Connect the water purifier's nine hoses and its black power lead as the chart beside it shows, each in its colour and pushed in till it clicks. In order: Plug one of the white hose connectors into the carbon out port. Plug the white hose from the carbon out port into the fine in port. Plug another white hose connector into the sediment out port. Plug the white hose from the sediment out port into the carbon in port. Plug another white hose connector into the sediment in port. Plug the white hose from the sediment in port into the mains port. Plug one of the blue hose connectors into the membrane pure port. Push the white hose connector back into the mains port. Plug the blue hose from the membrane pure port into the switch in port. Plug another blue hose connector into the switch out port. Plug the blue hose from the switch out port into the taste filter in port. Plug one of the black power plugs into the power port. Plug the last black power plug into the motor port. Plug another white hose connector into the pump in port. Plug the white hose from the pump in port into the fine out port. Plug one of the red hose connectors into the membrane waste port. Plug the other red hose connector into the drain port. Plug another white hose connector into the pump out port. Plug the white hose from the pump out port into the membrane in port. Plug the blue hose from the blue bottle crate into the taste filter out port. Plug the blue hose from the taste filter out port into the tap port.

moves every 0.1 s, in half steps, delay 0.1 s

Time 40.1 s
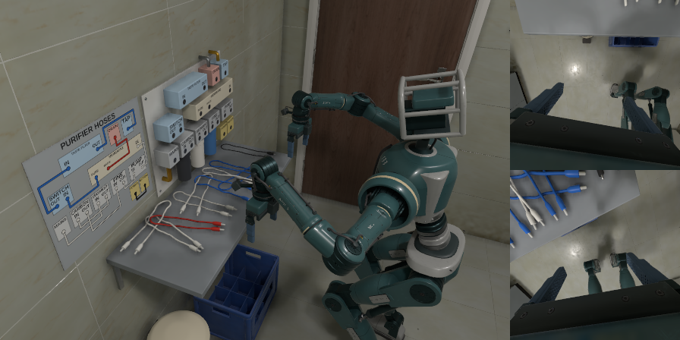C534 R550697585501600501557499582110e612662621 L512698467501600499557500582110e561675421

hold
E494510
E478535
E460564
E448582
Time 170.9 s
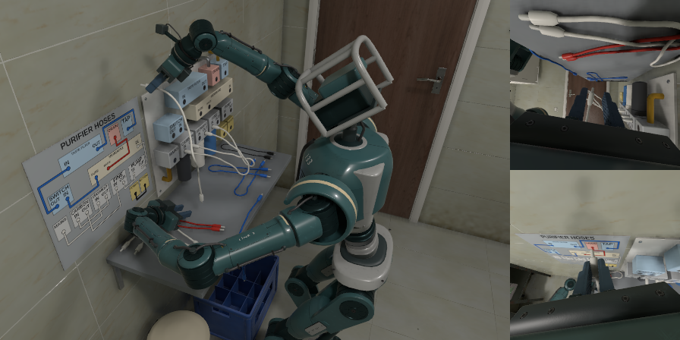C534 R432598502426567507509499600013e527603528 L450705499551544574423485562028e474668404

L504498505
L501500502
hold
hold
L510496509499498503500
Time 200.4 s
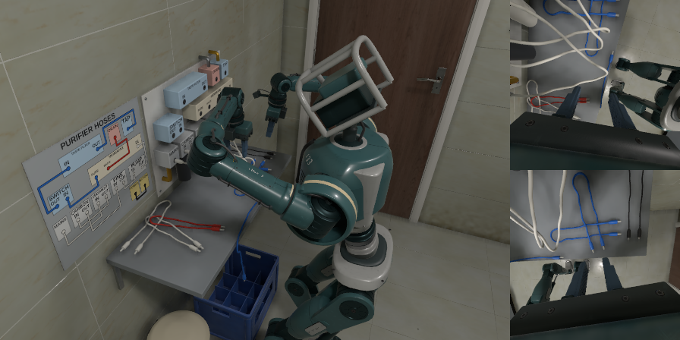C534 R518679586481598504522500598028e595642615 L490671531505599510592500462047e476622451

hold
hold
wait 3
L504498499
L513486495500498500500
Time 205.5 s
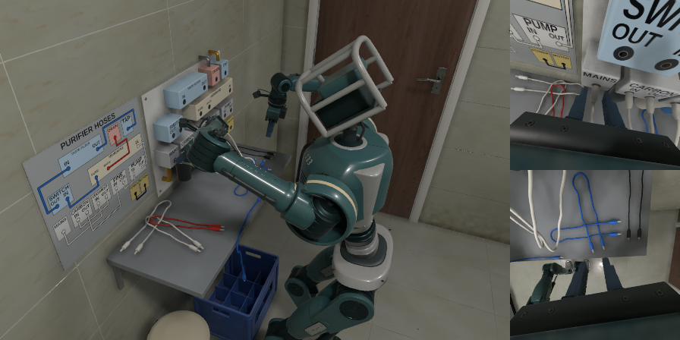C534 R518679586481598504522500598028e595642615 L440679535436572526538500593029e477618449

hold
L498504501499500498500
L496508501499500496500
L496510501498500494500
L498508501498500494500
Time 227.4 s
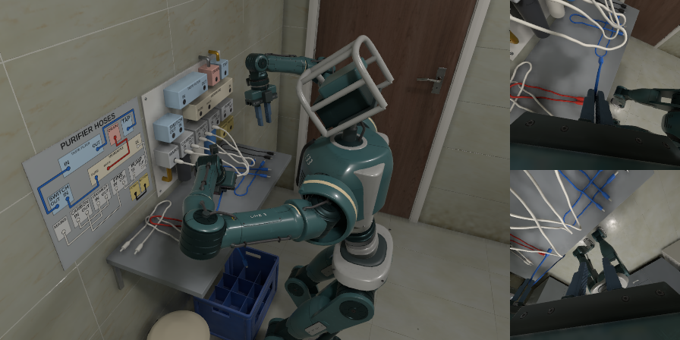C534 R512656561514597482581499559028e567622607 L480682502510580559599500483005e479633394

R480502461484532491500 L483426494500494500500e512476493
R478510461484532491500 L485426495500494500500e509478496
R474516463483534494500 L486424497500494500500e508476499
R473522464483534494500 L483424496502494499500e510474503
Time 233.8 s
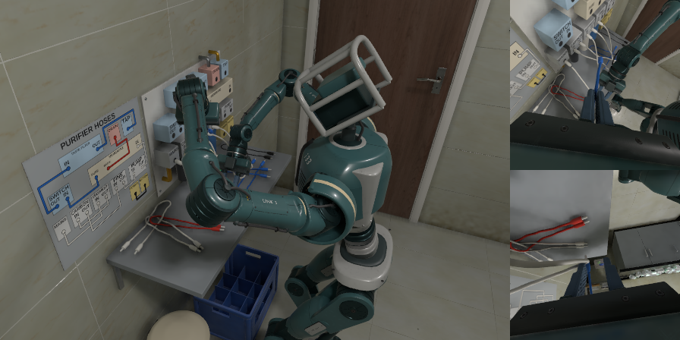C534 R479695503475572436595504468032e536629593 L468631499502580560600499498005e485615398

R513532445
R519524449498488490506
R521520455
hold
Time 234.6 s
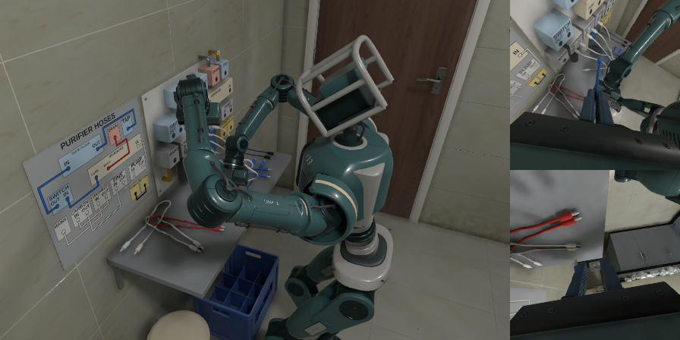C534 R480699495481573434596501473028e530632588 L469631498502580560600500498005e485615398

hold
hold
hold
hold
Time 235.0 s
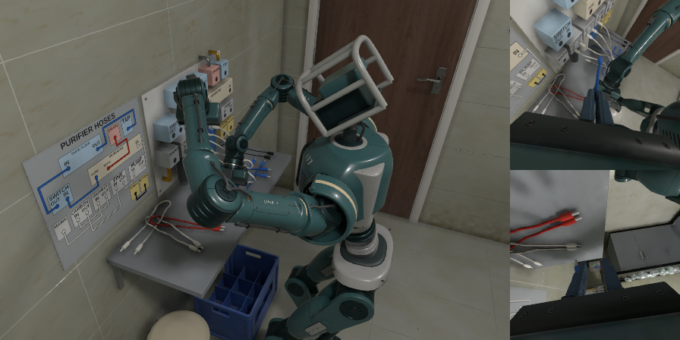C534 R480699495481573434596501473028e530632588 L469631498502580560600500498005e485615398

R498502501
hold
hold
hold
hold
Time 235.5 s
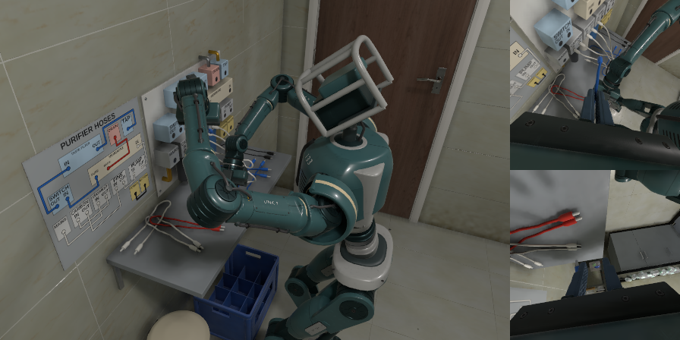C534 R479699495481573434596501473028e530633588 L469631498502580560600500498005e485615398

hold
hold
R485500500503500501500
R467500498
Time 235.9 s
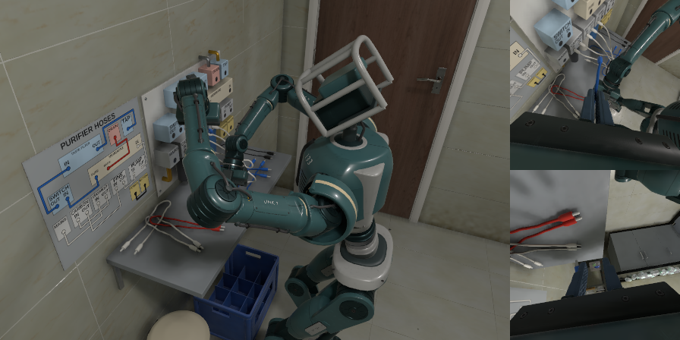C534 R479699495481573434596501473028e530633588 L469631498502580560600500498005e485615398

R455502494503498503500
R451502491504498505500
R460504486
R474504483501500502500
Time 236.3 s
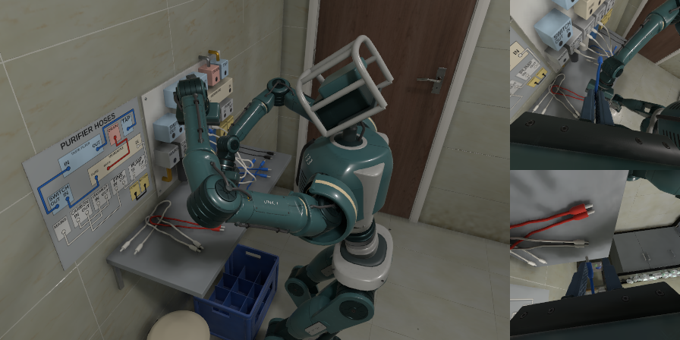C534 R471700494480574436597503474028e526635585 L469631498502580560600500498005e485615398

R487504488501500502500
R493500494
hold
hold
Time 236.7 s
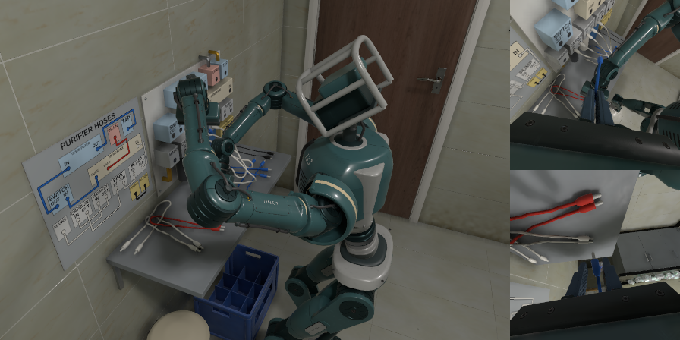C534 R467700491480575437597504474028e523636581 L469631498502580560600500498005e485615398

hold
R497502493499500503500
R495504483
R494506481
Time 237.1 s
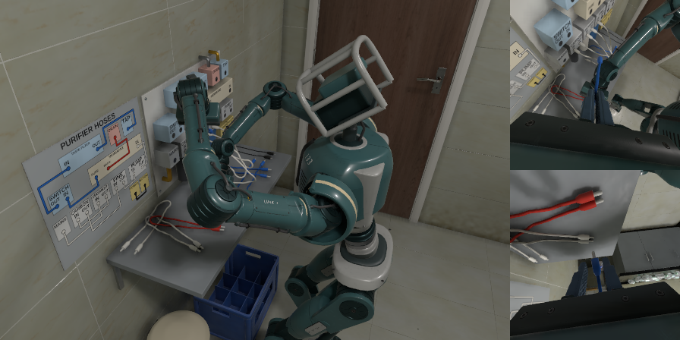C534 R467700489479574436597506474028e522636580 L469631498502580560600500498005e485615398

R494504485
R497502493
hold
hold
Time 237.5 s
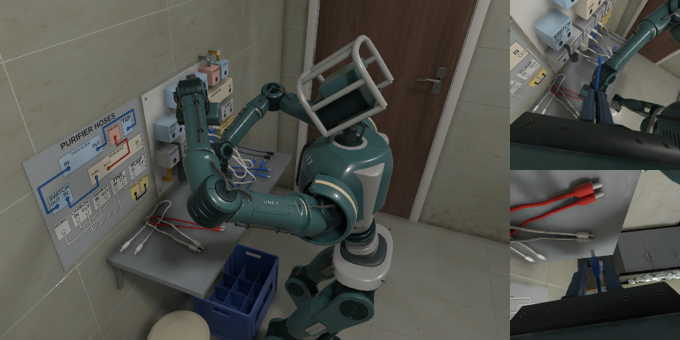C534 R466701487479574436596506474028e521637578 L469631498502580560600500498005e485615398

R502500499500502500472
hold
hold
hold
hold
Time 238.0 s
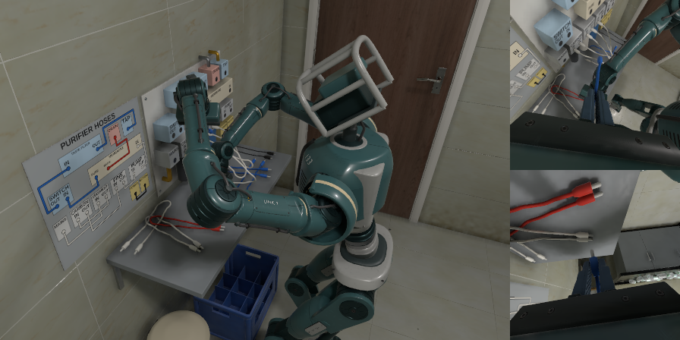C534 R466701487478574436596505473013e521636578 L469631498502580560600500498005e485615398

hold
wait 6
L500500500500498500523
hold
L500500500500500500500
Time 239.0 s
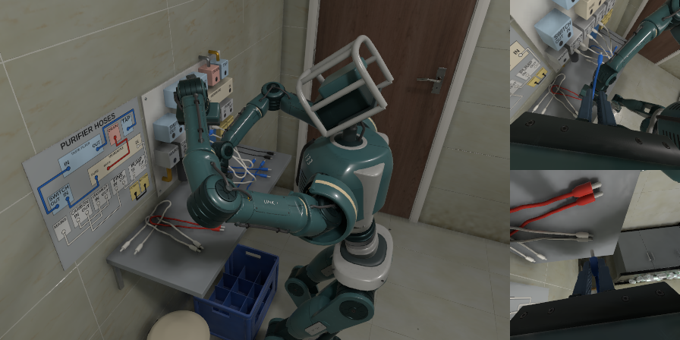C534 R466701487478574436596506473013e521636578 L469631498501580560600500498019e485615398

hold
hold
hold
hold
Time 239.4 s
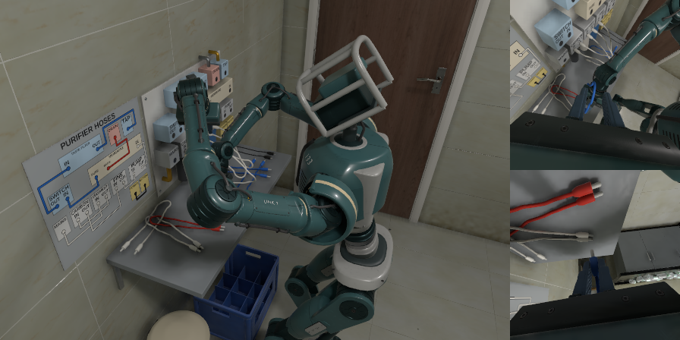C534 R466701487478574436596506473013e521636578 L469631498501580560600500498028e485615398

hold
L499494492500498500500
L495484476498496501500
L490474459496492500500
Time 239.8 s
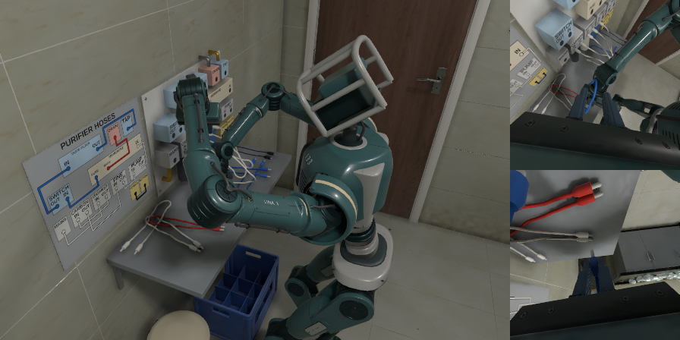C534 R466701487478574436596505473013e521636578 L468629496500580560600500499028e486615396

L487468447493490499500
L486472443491486499500
L484484448487480499500e521486483
L482504460482472498500
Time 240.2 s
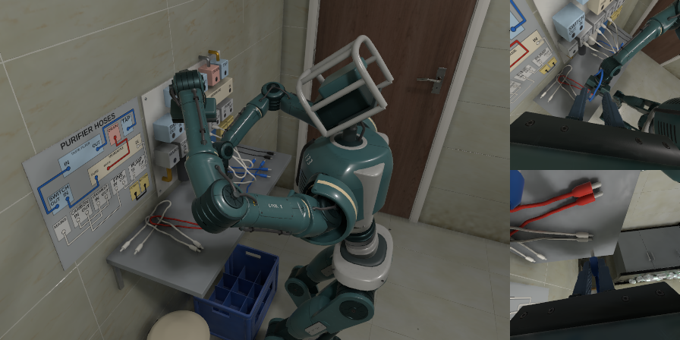C534 R466701487478574436596505473013e521636578 L465624485495584554599499510028e490614392

L483524474481468497500
L485538484481468495500
L486542486481468495500
L486540486480468493500
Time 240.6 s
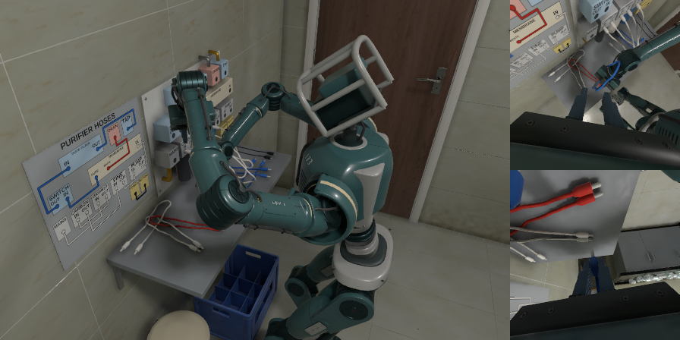C534 R466701487478574436596505473013e521636578 L462631480487591539594499534028e491611393

L488538486480468493500
L488538486481466490500
L488538486483466490500e500486517
L489540487485468489500
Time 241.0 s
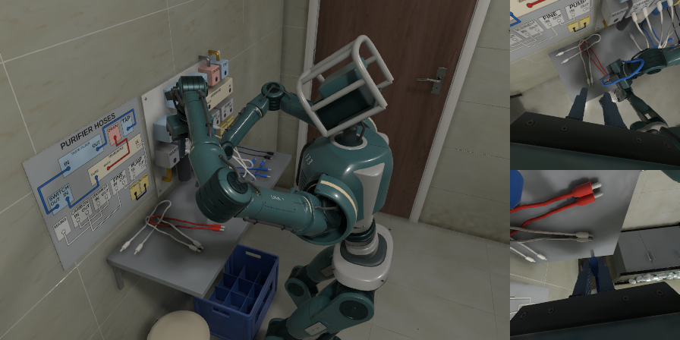C534 R466701487478574436596505473013e521636578 L459639477485596522583500556028e490609397

L490538487484468487500
L490540487484468487500
L491540488486468486500
L491538488487468484500
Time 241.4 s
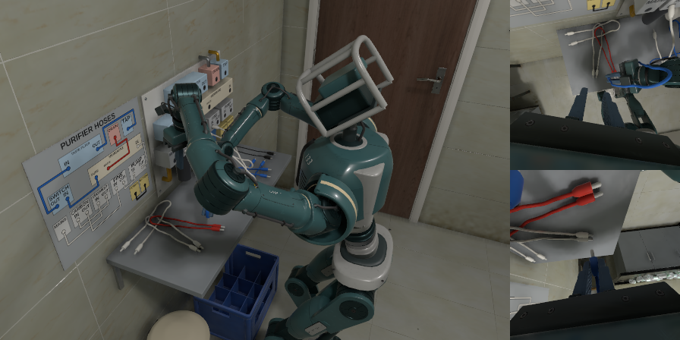C534 R466701487478574436596506473013e521636578 L457648474491599508567500574028e489608401

L491538488487466484500
L491538488487466484500e492500518
L493538488489468483500e492500518
L494536490491468482500
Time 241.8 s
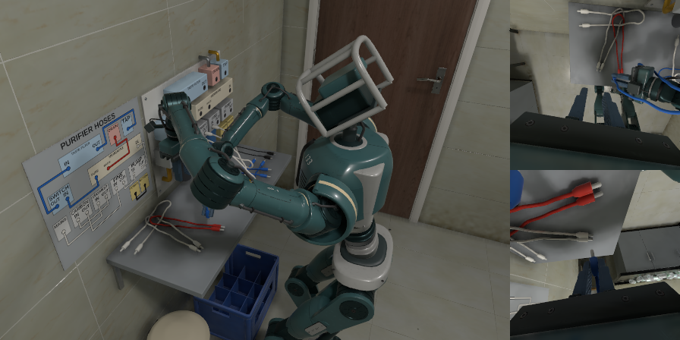C534 R466701487478574436596506473013e521636578 L455656471503600498547500589028e486609405

L492536490493468481500
L493538492494468481500
L494538490494468481500
R498498501502496499500 L494536491494466481500
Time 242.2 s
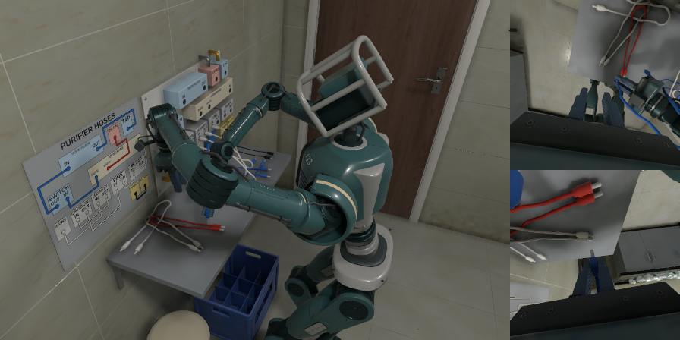C534 R466701487478574436596506473013e521636578 L454663470516599496527500596028e484611407

R497492503506494500500 L493536492497466482500
R498486505510490498500 L493538492499468481500
R497478508514486497500 L493536492500468478500e487520501
R496474510519482494500 L493536494500468478500e487526499
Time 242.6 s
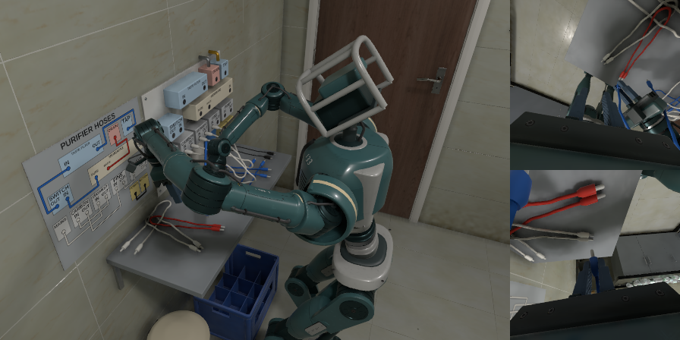C534 R465698488484578440598506481013e521635577 L453671468533594500499500600028e480617408

R494472511522480496500 L492536497501468480500e484540491
R494470511525480497500 L491536495503468481500
R494468513525480497500 L491536495505466481500
R494466513525478497500 L492534497505466481500e490544480
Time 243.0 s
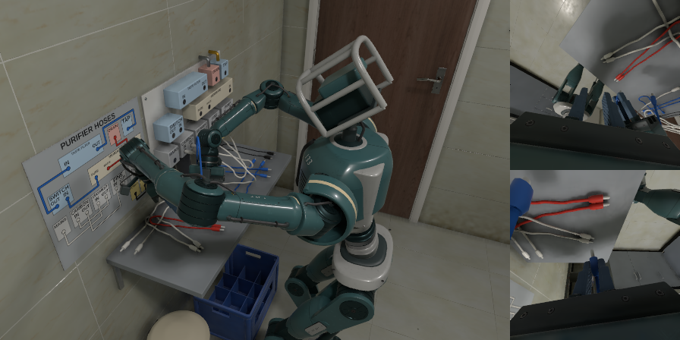C534 R464692491494588453600505496013e518631570 L451679467545588512475500597028e477625405

R493466514525478499500 L490534497505468481500
R492466512526478500500 L490536496508468482500
R493466514524478501500 L490536496510466483500
R494466513525478503500e497470456 L490534497510468483500e500544472
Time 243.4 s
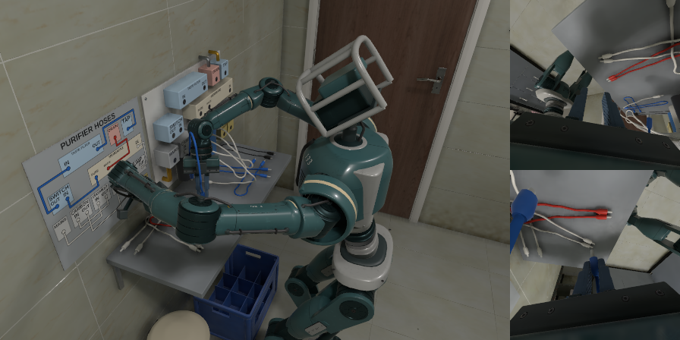C534 R463685494500595470599504514013e517625561 L449687466552581529452500588028e476633401

R492464512526476505500e499468455 L488534498510468483500e502546473
R492464512526476505500e500472457 L488532498511468485500e507542474
R492464512526478505500 L488530498512470487500e505540474
R492464512525478507500 L491524499511476489500e506532478
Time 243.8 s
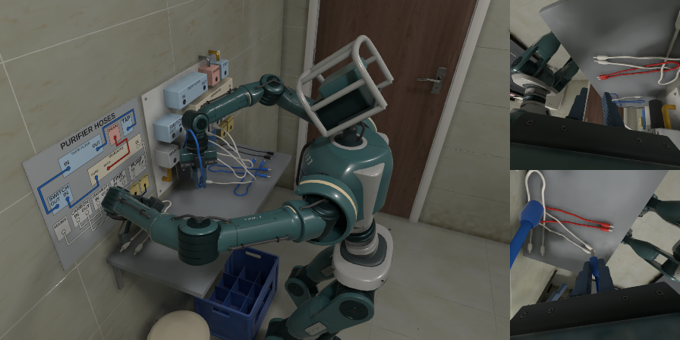C534 R461677496500599489595503531013e517619552 L447693466552571547433501574028e477643395

R492462512525476507500 L493518499508484493500e507520484
R492462512525476507500 L496510500505490496500e506510489
R491462510523478510500 L498506501503494497500e502508495
R491462510522478513500
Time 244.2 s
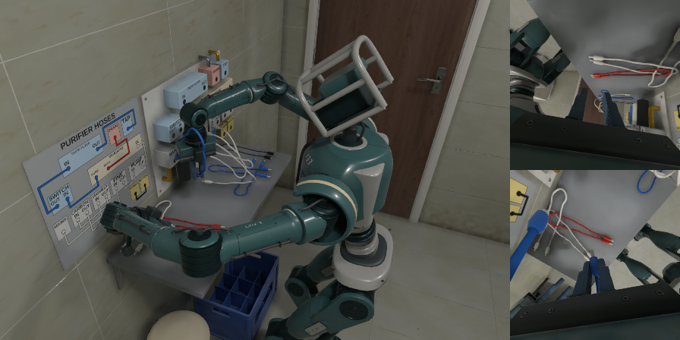C534 R459669499494600506588502548013e519614545 L445696466551567555426501568028e478646393

R489462511523476515500
R489462511523476515500
R490460508523476515500
R490460508521476515500
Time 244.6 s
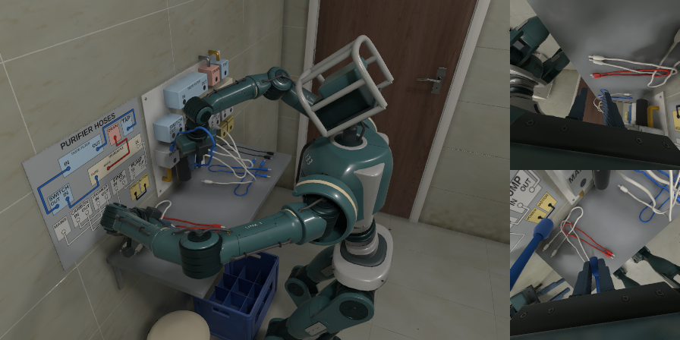C534 R457662501483597519579502561013e521610542 L445696466551567555426501568028e478646393

R488460509519476516500
R488456507517478517500
R490450506517478517500e526468494
R491444506517478517500
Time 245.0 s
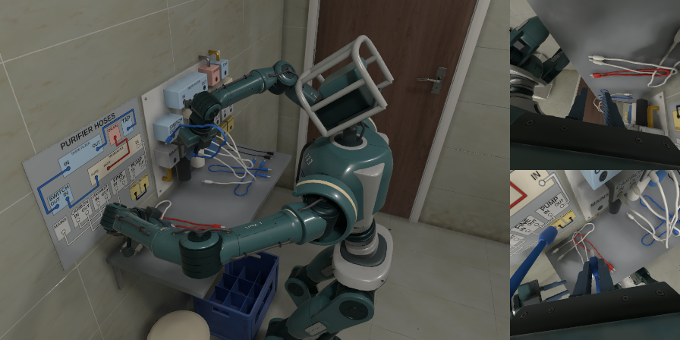C534 R455651502465589529566501576013e526603540 L445696466551567555426501568028e478646393

R491438504515480516500
R491434504510482515500
R493430503510484513500
R494430500509486512500e524476495
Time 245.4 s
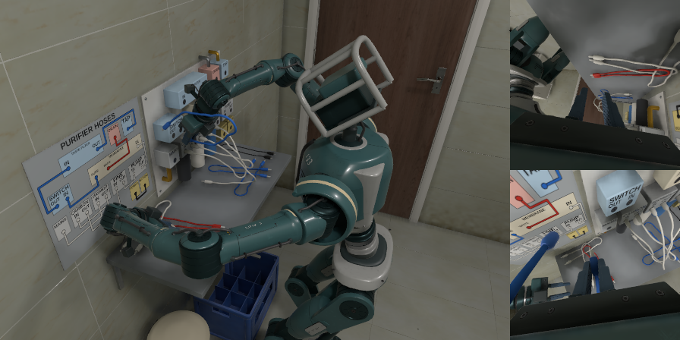C534 R453639503452582532556501583013e530599540 L445696466551567555426501568028e478646393

R496434500506490510500
R496438500506490509500
R496442501506492509500
R498444501503492507500
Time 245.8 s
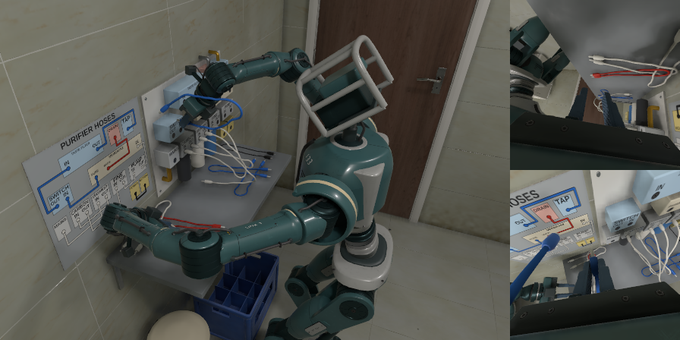C534 R452625503443576531548500588013e534595540 L445696466551567555426501568028e478646393

R499444498503494507500
R497444499503494507500
R497446499505492507500e514488488
R498446501505492507500e514488488
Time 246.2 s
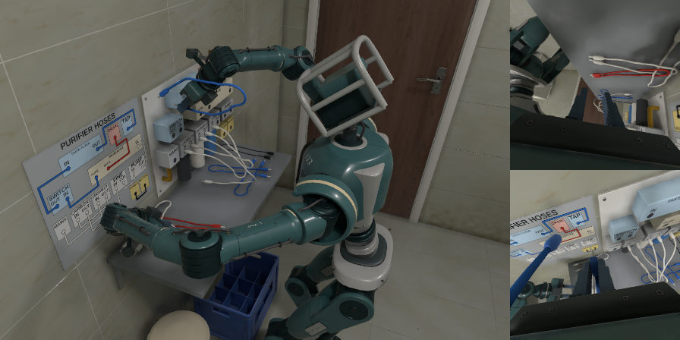C534 R452611503437572530543500590013e537592538 L445696466551567555426501568028e478646393

R499444498503492507500e512492487
R499450498502494506500e508494488
R497460499502496506500
R497472499501496504500
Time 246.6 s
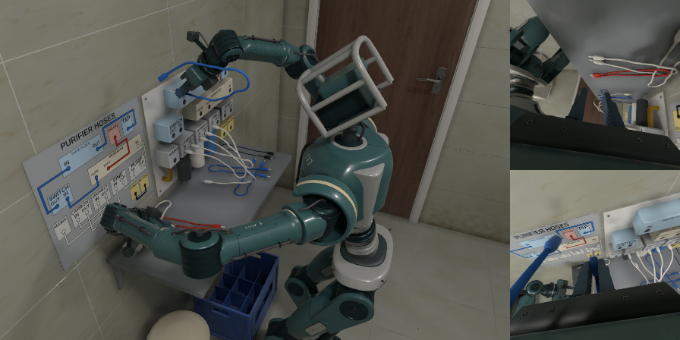C534 R452601503433568529539500592013e539590535 L445696466551567555426501568028e478646393

R499482498
R500490500
R500498500501500502500
hold
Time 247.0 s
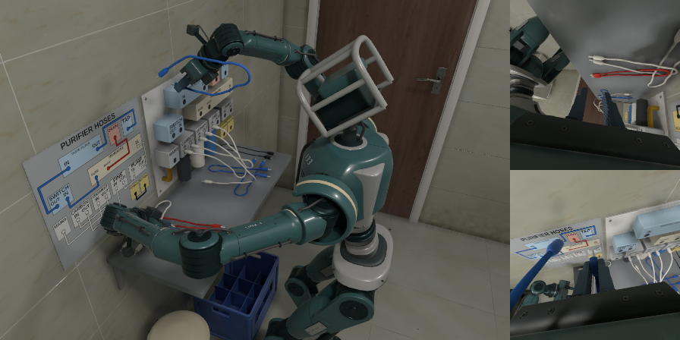C534 R452598503432567528538499593013e539590535 L445696466551567555426501568028e478646393

R501500502500500500500
R500498500
hold
hold
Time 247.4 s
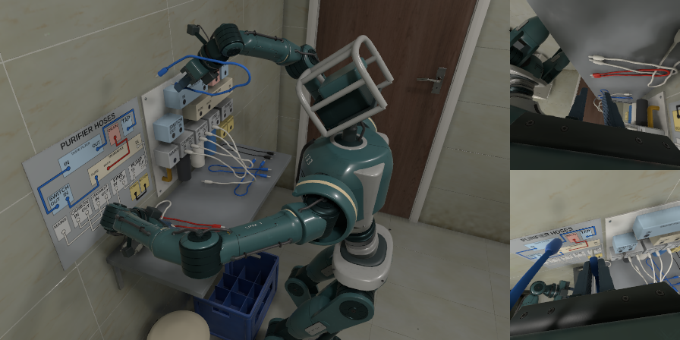C534 R452598503432567528538499593013e539590535 L445696466551567555426501568028e478646393

hold
L504502505498504505497
L509504512493510509497
L516506519490516513500
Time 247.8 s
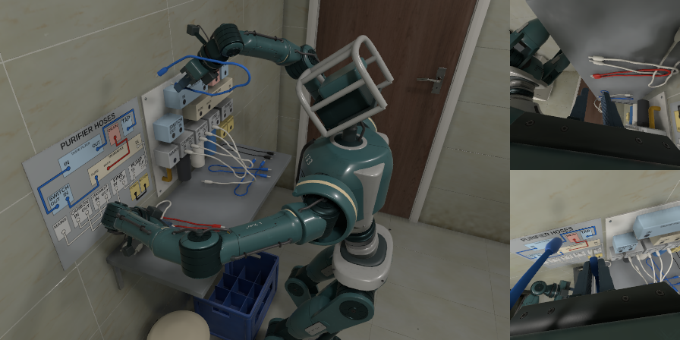C534 R452598503432567528538499593013e539590535 L446697467550570551429500570025e477645393

L521508526488520518500
L523508532487522522500
R500500500 L524508533486524525500
L525510535486526525500
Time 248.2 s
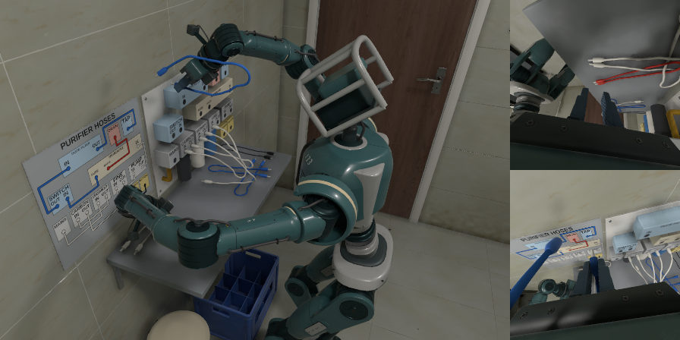C534 R451598503432567528538499593013e539590535 L451698473546581536441497581025e475642398

L525510535489526526500
L525508535490526528500
L525508535491526527500e493474531
L524508538492524529500e494472533
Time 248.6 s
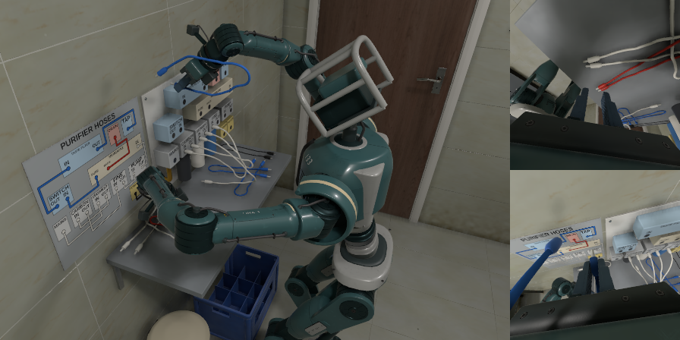C534 R451598503432567528538499593013e539590535 L457701481534592521459494591025e473637404

L524508538494524528500e496474532
L524508538496526527500
L524506538497526529500
L526506539499524530500
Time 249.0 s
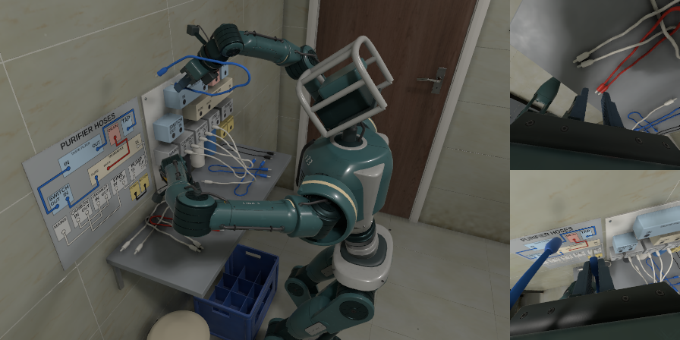C534 R451598503432567528538499593013e539591534 L461702488519597514476491597025e473633409

L529506540501524530500
L529506540503524529500
L529504540503524529500
L531504539505524528500
